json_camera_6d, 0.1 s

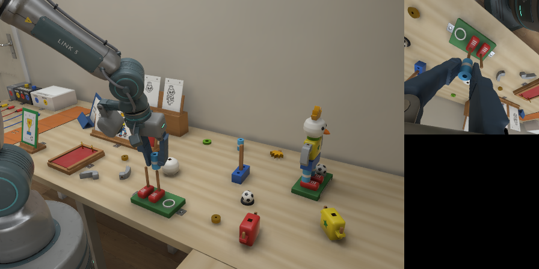R -136 67 872, 11 76 64, -95 -10 29, 22. Camera 1329, -3 -90 -43
{"arm": {"position": [-0.136, 0.067, 0.872], "rotation": [-0.287, 0.644, -0.709, -0.951, -0.103, 0.291], "gripper": 0.022}}

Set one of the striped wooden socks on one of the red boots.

{"arm": {"position": [-0.136, 0.069, 0.873], "rotation": [-0.287, 0.644, -0.710, -0.951, -0.104, 0.291], "gripper": 0.014}}
